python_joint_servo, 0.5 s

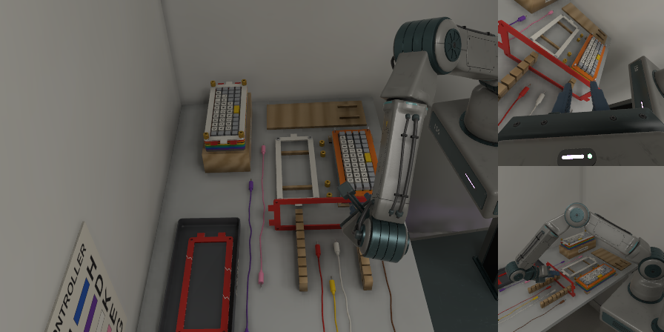R joints -25 55 29 85 -47 104 -54, 462 214 161, -12 -84 -53, -79 -24 57, 31. Torso joints 552. Base. Camera 739 930 980, -4 -73 -68, -99 12 -7
arm.servo_j([-0.436, 0.966, 0.498, 1.488, -0.813, 1.821, -0.948])
arm.gripper.move(0.031)
torso.move(0.552)
base.move(0.000, 0.000, 0.000)

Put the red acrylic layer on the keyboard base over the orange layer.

arm.servo_j([-0.758, 1.063, 0.159, 1.555, -0.631, 1.903, -1.700])
